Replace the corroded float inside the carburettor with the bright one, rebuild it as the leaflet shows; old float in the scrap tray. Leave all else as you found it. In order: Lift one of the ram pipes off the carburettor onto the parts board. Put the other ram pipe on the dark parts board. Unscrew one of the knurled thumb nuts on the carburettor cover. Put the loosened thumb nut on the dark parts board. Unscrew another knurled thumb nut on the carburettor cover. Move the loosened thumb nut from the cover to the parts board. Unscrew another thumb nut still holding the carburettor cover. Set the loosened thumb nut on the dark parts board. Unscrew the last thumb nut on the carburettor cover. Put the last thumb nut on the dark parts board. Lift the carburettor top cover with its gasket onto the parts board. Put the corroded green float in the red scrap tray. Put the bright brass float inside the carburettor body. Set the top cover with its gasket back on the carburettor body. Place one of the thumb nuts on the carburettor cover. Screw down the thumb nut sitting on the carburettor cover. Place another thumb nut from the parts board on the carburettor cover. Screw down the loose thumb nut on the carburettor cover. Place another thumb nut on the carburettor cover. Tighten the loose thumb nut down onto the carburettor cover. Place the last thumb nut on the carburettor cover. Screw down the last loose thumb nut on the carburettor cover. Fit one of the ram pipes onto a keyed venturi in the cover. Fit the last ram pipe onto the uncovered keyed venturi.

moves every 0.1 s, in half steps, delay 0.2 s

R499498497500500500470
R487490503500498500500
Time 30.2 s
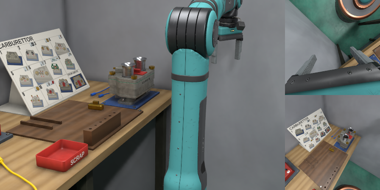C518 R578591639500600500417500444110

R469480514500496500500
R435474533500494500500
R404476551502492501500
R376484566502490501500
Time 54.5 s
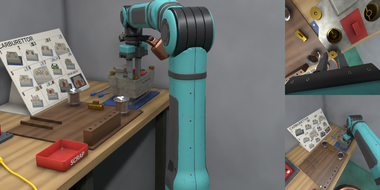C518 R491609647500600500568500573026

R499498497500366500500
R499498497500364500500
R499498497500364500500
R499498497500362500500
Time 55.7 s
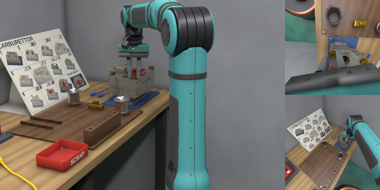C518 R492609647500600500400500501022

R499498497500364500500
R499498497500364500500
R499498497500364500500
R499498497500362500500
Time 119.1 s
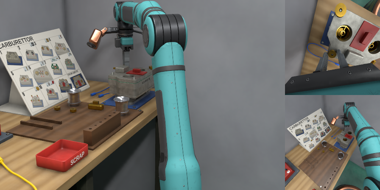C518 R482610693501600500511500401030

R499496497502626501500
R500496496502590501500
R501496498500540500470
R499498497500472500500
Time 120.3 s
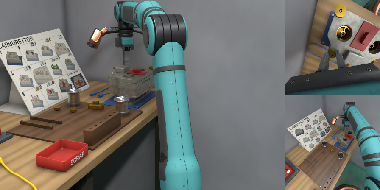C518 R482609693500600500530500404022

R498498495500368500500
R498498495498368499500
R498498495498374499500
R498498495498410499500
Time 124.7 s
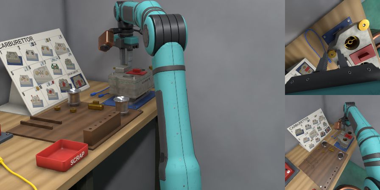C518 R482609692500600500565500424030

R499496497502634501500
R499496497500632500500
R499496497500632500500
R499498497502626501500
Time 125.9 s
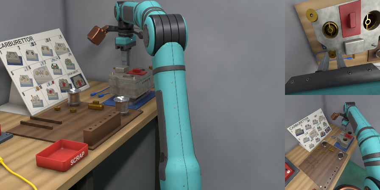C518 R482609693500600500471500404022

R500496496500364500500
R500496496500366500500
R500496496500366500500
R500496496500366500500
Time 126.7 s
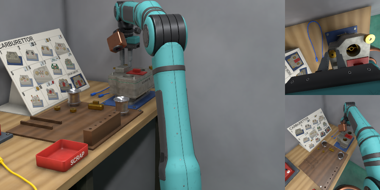C518 R482609693500600500596500471022

R500496496500526500508
R500496496500580500500
R499498497500616500500
R498498499500630500500
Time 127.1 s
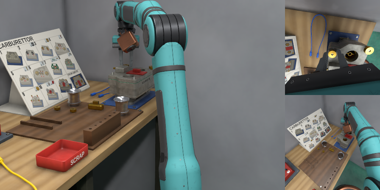C518 R482609692500600500599500488030

R499498497502634501500
R499496497502634501500
R499496497502634501500
R499496497500632500500
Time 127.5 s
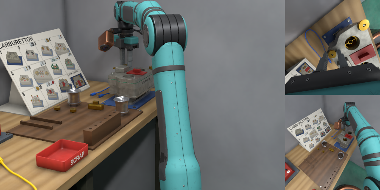C518 R482609693500600500565500424030

R499498497500632500500
R499498497500632500500
R499496497502634501500
R499496497502626501500
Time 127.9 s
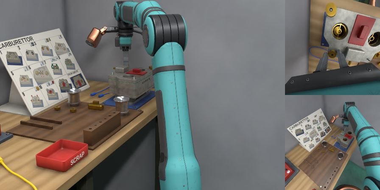C518 R482609693501600499492499400030

R499496497502590501500
hold
hold
R500498496501502498500
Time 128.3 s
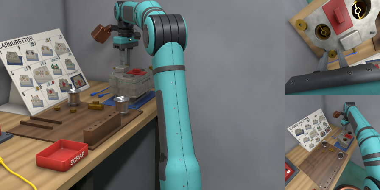C518 R482609693500600500432500426030

hold
hold
hold
R501496498500456500470
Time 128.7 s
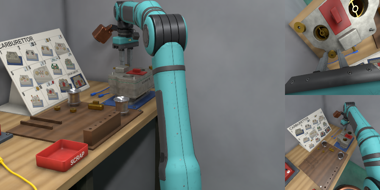C518 R482609692500600500430500428030

R501496498500412500500
R499496497500378500500
R497496496500368500500
R497496496500366500500
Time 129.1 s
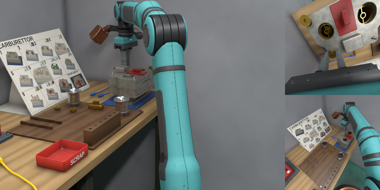C518 R482609693501600500454500411022

R497496496500366500500
R497496496500366500500
R498496495500366500500
R498496495500366500500
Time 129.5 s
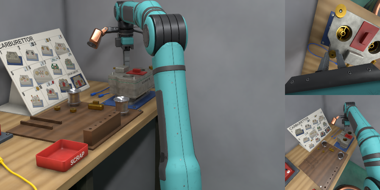C518 R482609693500600500530500405022

R498496495500368500500
R498496495498368499500
R498496495498374499500
R498496495498410499500
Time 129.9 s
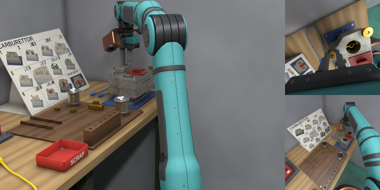C518 R482609693500600501588500453022

R498496495498458499510
R498496495498528499508
R500496496500582500500
R501498498500618500500
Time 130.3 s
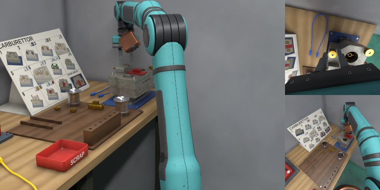C518 R482609693500600500600500499030

R501498498500632500500
R499498497500634500500
R499498497500634500500
R499496497502634501500
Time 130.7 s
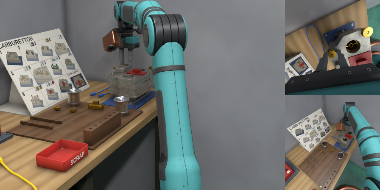C518 R482609693500600500579500438030

R499496497502634501500
R499496497502632501500
R500498496502632501500
R499498497502632501500
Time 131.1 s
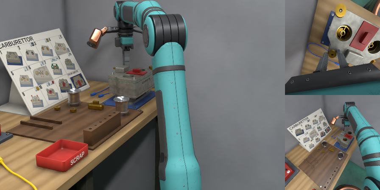C518 R482609693500600500511500401030

R502496496502626501500
R499496497500590500500
R499496497500540500470
R499498497500472500500
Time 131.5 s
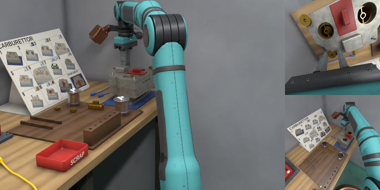C518 R482609693500600500440500420030

R499498497502416501500
R499498497500380500500
R499498497500368500500
R497498496500366500500
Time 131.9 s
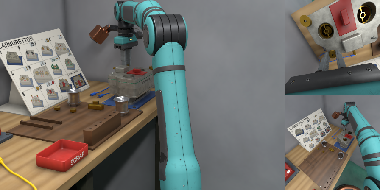C518 R482609693500600500453500412022

R497498496500366500500
R497498496500366500500
R498498495500366500500
R498498495500368500500
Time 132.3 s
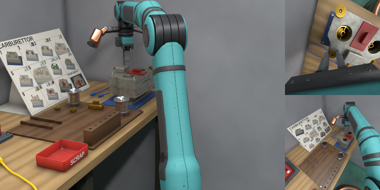C518 R482609693500600500530500405022

R498498495500368500500
R498498495500368500500
R498498495500374500500
R498498495500410500500
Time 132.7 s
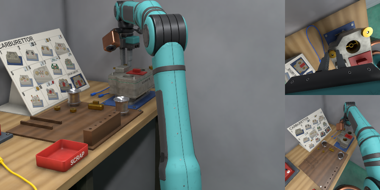C518 R482609693500600500588500453022

R498498495500460500510
R498498495500528500508
R500496496500582500500
R501496498500618500500
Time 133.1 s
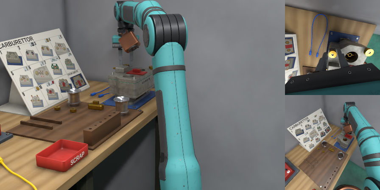C518 R482609693500600500600500499032

R501498498500632500500
R499498497500634500500
R499498497500634500500
R499496497500632500500
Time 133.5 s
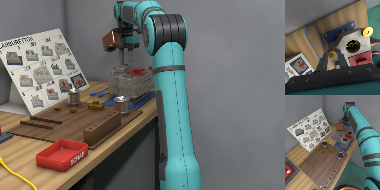C518 R482609693500600500578500438030

R501496498502632501500
R501496498502632501500
R499496497502634501500
R499496497502634501500
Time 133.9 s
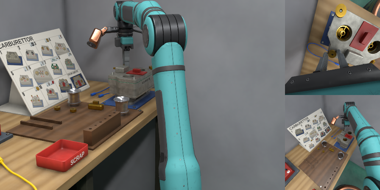C518 R482609693501600500512499401030

R499498497502626501500
R500498496502590501500
hold
hold
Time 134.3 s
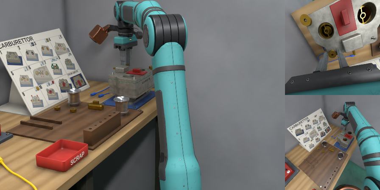C518 R482609693500600500440500420030

R499496497
hold
hold
R499496497500456500470
R499496497500414500500
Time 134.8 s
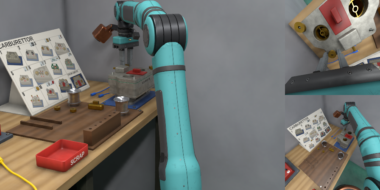C518 R482609693500600500430500428030

R499496497500378500500
R499496497500368500500
R499496497500366500500
R497496496500366500500
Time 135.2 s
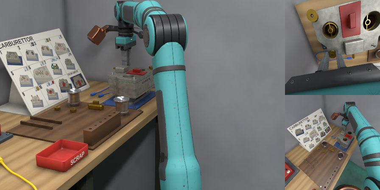C518 R482609693500600500471500404022

R498496495500366500500
R498496495500366500500
R498496495500368500500
R498496495500368500500
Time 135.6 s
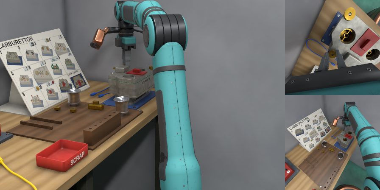C518 R482609693500600500548500412022

R498496495500368500500
R498496495500374500500
R498496495500410500500
R498496495500460500510
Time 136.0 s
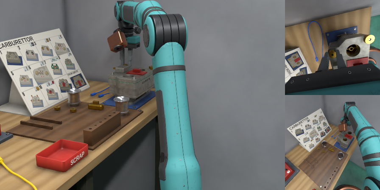C518 R482609693500600500596500471022

R498498495500528500508
R498498495500584500500
R498498495500618500500
R498496495500632500500
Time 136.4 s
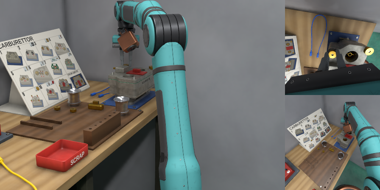C518 R482609693500600500599500490022

R498496495500636500500
R501496498500636500500
R501498498500634500500
R501498498502634501500
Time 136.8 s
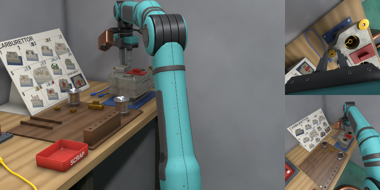C518 R482609692500600500565500424030

R499498497502634501500
R499496497502634501500
R499496497502632501500
R499496497500624500500
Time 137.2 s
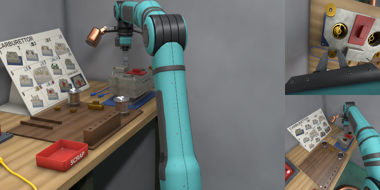C518 R482609693500600500492500400030

R500498496500588500500
R499498497500540500470
R499498497502472501500
R499496497502416501500
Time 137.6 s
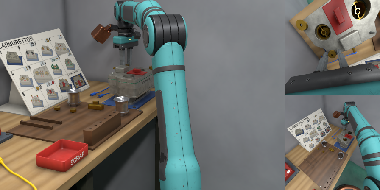C518 R482609693500600499433499426028

R499496497502382501500
R499496497500368500500
R499496497500366500500
R497496496500366500500
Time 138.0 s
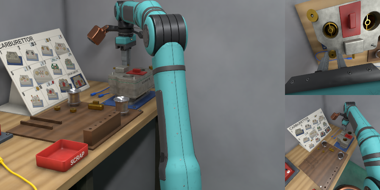C518 R482609693500600500471500404024

R497496496500366500500
R498496495500366500500
R498496495500368500500
R498496495500368500500
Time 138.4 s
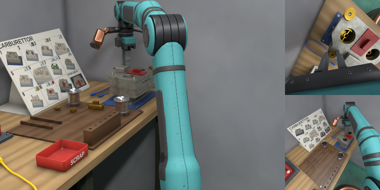C518 R482609693500600500548500412024

R498496495500368500500
R498496495500374500500
R498496495500410500500
R498496495500460500510
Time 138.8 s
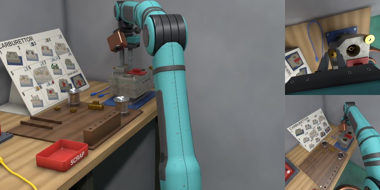C518 R482609693500600500596500471024

R498496495500528500507
R500496496500584500500
R501498498500618500500
R501498498500630500500
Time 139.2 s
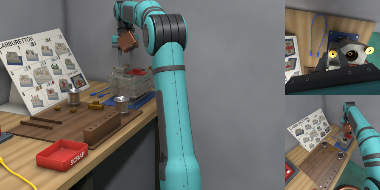C518 R482609692500600500599500489034

R499498497502632501500
R499498497502634501500
R499496497502634501500
R501496498502634501500
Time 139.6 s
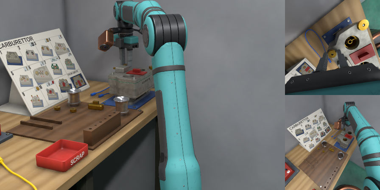C518 R482609693501600500565499424031

R501496498502632501500
R499498497502632501500
R499498497502632501500
R499498497502626501500
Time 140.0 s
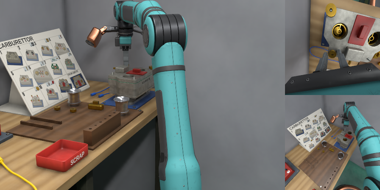C518 R482609693501600500492500400031

R499496497502590501500
R500496496500548500500
hold
hold
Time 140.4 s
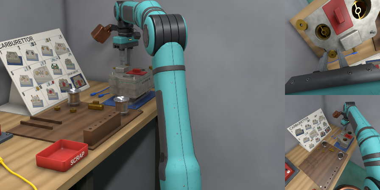C518 R482609693500600500432500426031

hold
R499496497502456501470
R499496497502412501500
R497496496500376500500
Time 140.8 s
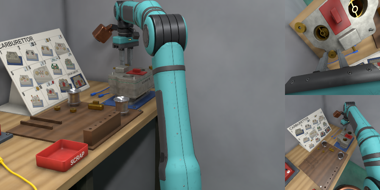C518 R482609692500600500430500428031

R497496496500368500500
R497496496500366500500
R497496496500366500500
R497496496500366500500
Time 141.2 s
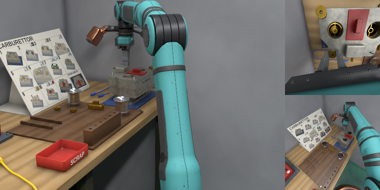C518 R482609693500600500491500400024

R498496495500366500500
R498496495500366500500
R498496495500366500500
R498496495500366500500
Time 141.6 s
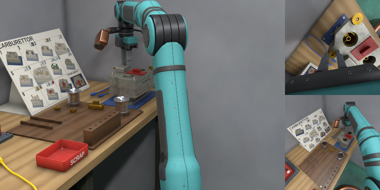C518 R482609693500600500564500423024

R498496495500374500500
R498496495500410500500
R498496495500460500510
R498496495500528500507
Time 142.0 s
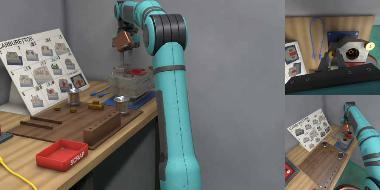C518 R482609693500600500599500488024

R498496495500582500500
R499498497500618500500
R501498498500630500500
R501498498500634500500
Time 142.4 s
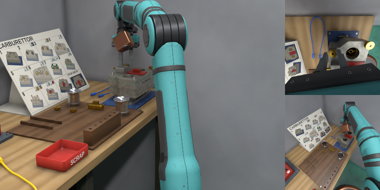C518 R482609692500600500596500472031

R501498498500634500500
R499498497500634500500
R499496497502632501500
R500496496502632501500
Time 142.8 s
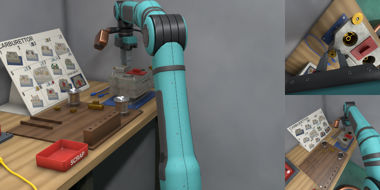C518 R482609693501600500549500413031

R500496496502632501500
R499498497502634501500
R499498497502626501500
R499496497502590501500
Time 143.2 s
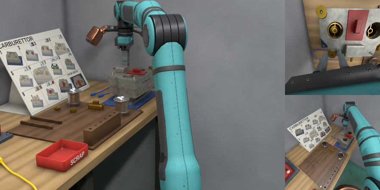C518 R482609692500600500473500404031

R499496497500540500470
R499496497500472500500
R499498497500416500500
R499498497500380500500
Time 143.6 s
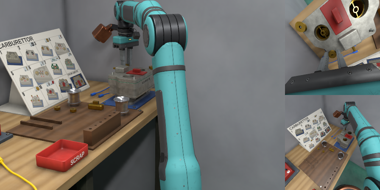C518 R482609693500600500432500427024

R499498497500366500500
R497498496500364500500
R497498496500366500500
R497498496500366500500
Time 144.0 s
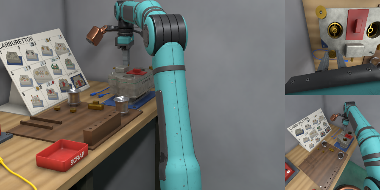C518 R482609693500600500491500400023

R498498495500366500500
R498498495500366500500
R498498495500366500500
R498498495500366500500
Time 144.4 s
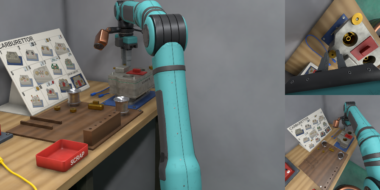C518 R482609693500600500564500423023

R498498495500372500500
R498498495498408499500
R498498495498458499510
R498498495498528499507
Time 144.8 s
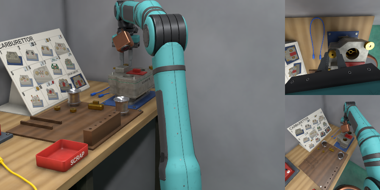C518 R482609693500600501599500488023

R500496496500582500500
R501496498500618500500
R501496498500630500500
R499498497500634500500
